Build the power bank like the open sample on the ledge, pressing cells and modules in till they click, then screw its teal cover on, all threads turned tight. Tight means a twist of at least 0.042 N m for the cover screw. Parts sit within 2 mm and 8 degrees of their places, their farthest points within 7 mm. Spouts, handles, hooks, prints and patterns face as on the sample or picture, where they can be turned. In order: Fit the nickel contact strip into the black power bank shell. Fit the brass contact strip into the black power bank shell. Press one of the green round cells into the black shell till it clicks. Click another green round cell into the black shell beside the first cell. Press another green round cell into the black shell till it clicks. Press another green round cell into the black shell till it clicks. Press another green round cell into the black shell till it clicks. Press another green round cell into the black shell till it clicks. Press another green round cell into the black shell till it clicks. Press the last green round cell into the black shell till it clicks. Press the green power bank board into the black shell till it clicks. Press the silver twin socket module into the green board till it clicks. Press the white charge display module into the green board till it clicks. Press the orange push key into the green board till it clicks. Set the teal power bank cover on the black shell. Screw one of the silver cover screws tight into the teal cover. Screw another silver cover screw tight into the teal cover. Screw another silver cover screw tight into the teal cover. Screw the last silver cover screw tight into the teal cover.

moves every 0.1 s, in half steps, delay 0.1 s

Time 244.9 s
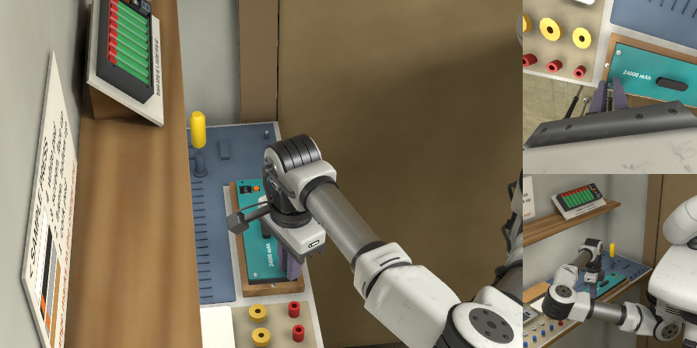C543 R509745461501600500427501568012e557688384

R500500500500378500488e498504500
R500500500500388500500e502496500
R500500500500406500500
R500500500500442500500
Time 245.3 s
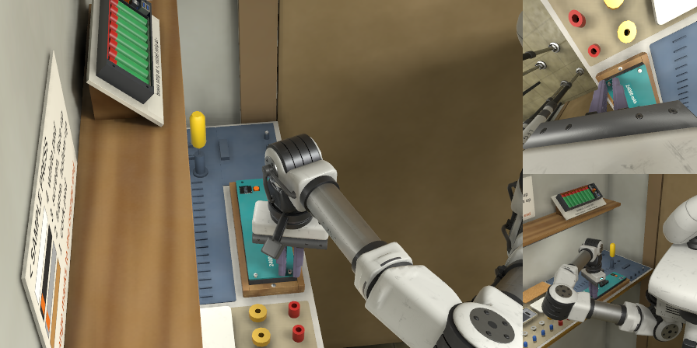C543 R509745461500600500400500496005e557687385

hold
R500500500500496500500
hold
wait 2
R500500500500538500500
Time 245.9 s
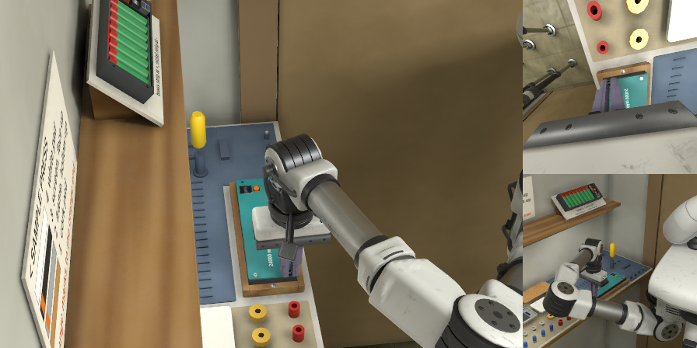C543 R509745461500600500401500486005e558685385

R500500500498578500500e485536494
R500500500498604500500
R500500500500616500500
R500500500500624500500
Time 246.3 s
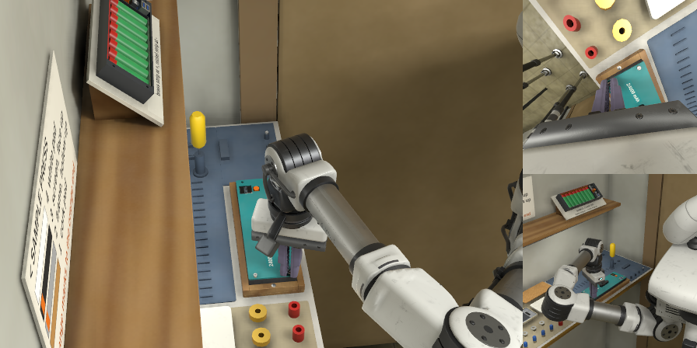C543 R509745461500600499409501541005e555693384

R500500500500624500500e485550494
R500500500500624500500
R500500500500624500500e496512499
R500500500500626500500
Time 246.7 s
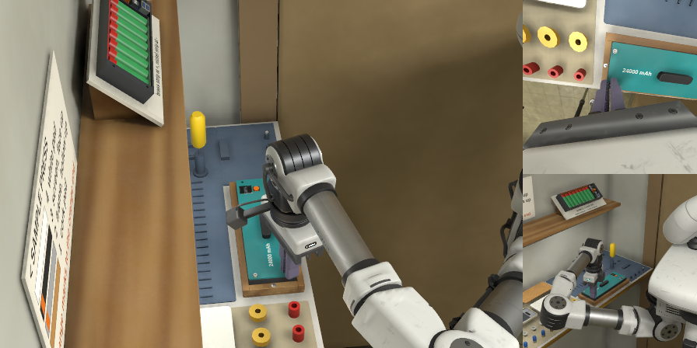C543 R509745461500600499475501597005e552700383

R500500500500626500500e504490501
R500500500500624498500
R500500500500624500500e502496500
R500500500500626500500e500498502
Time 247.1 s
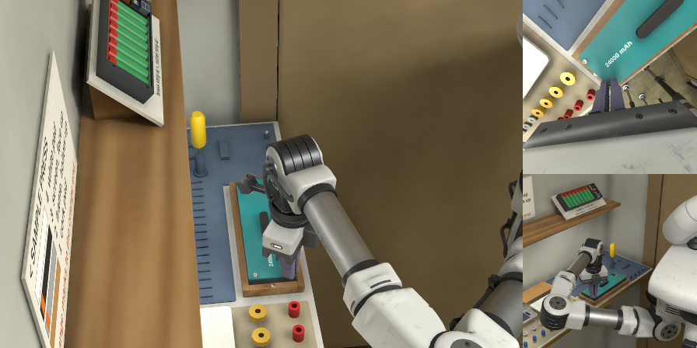C543 R509745461500600499560500580005e552701383

R500500500500624500500e500500500
R500500500500624500500e502498498
R500500500500626500500
R500500500500626500500e500496502
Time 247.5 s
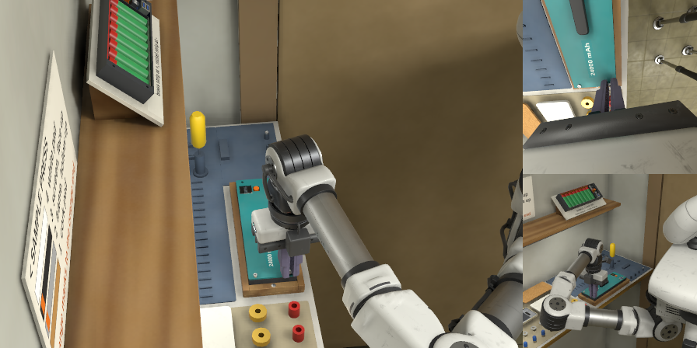C543 R509745461500600500600500503005e552701383

R500500500500624500500
R500500500498624500500e502490500
R500500500498626500500e498496504
R500500500500624500500e502494500
